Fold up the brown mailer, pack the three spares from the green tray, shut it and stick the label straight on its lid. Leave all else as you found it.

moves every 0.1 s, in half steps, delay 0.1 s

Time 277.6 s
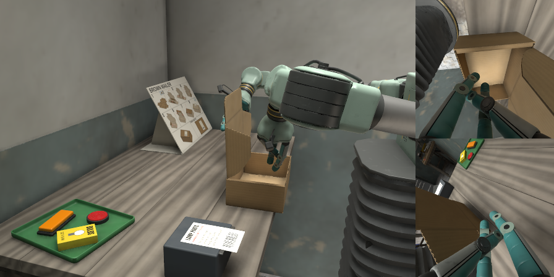C517 R519579545456562435516577562029t500534630i513512655m487507655e616549584 L544587472497595531403504477030t500466629i513487655m485492656e545526382

L501560542478420478500e486522594
L494568543478420480500e490526597
L489578541479428484500e492538593
L487586539483438487500
L490580529489458493500
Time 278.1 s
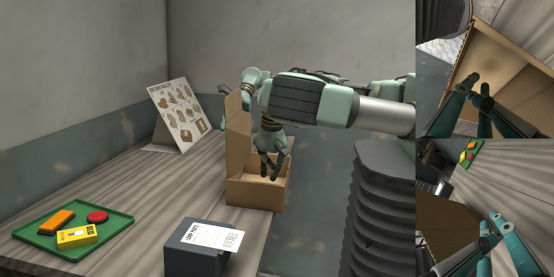C517 R519580545456562435516577562029t500534630i513512655m486507656e616549584 L544601481499599514430509429030t500466629i513487655m485492656e542530401

L493566517
L498548504498492500500
L500536498
L502522498
Li499500500
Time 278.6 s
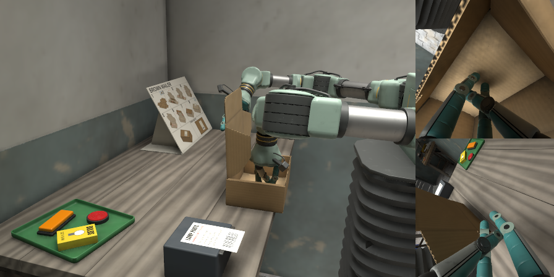C517 R519579545456562435516577562029t500534630i513512655m486507656e616549584 L543612484499599510441508419030t500466629i513488655m485492656e541538409

Li499500500
hold
Li501499501
hold
Li501499501
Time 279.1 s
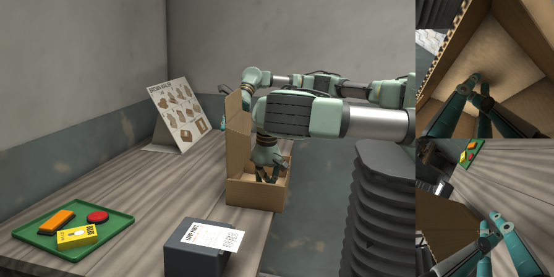C517 R519579545456562435516577562029t500534630i513512655m486507656e615549584 L543612484500599510441509420029t500466629i511489655m485492656e541539409

Li502498500
R498498498
hold
hold
Li504497501
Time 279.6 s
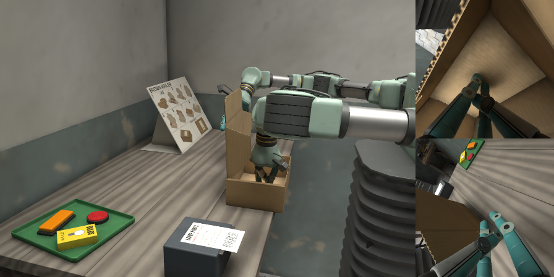C517 R519579545456562435516577562029t500534630i513512655m486507656e615549584 L543613484500599510441508419028t500466629i510489655m485492656e541539409

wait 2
R528496496 Li505496500
R553496492498498498500 Li505496500
R577496490 Li506496500
R585496487498498498500 Li506496500
R583496479498498498500 Li506496500
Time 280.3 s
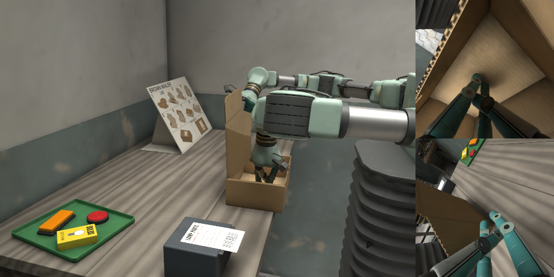C517 R527579544457561434516577561029t500534630i513512655m486507656e621550587 L543613484500599510441508419028t500466629i511489655m485492656e541539409

R576498468498496498500 Li507495500
R564500452 Li509494500
R553500441 Li510493500
R538498429502502500500 Li509493499
R524496422504508504500 Li508493501
